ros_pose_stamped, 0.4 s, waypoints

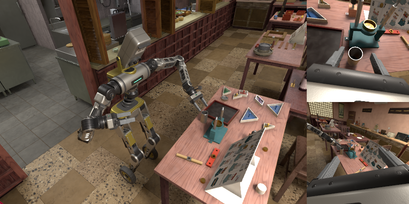R 352 -310 399, 54 84 -7, 79 -47 40, 110. L 489 285 131, 79 -17 -59, -21 -98 0, 73. Base. Camera 910 -755 1009, -53 60 -60, 78 63 -6
right_pose: {position: {x: 0.3517, y: -0.3096, z: 0.3994}, orientation: {x: -0.556, y: -0.475, z: -0.653, w: 0.198}}
right_gripper: {position: 0.1100}
left_pose: {position: {x: 0.4895, y: 0.2848, z: 0.1305}, orientation: {x: 0.886, y: -0.093, z: 0.451, w: 0.050}}
left_gripper: {position: 0.0727}
base: {forward: 0.0000, left: 0.0000, turn_left: 0.000}

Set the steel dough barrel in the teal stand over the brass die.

right_pose: {position: {x: 0.3521, y: -0.3097, z: 0.3992}, orientation: {x: -0.556, y: -0.475, z: -0.653, w: 0.198}}
left_pose: {position: {x: 0.5102, y: 0.2826, z: 0.0759}, orientation: {x: 0.887, y: -0.096, z: 0.450, w: 0.050}}
base: {forward: 0.0002, left: 0.0001, turn_left: 0.000}
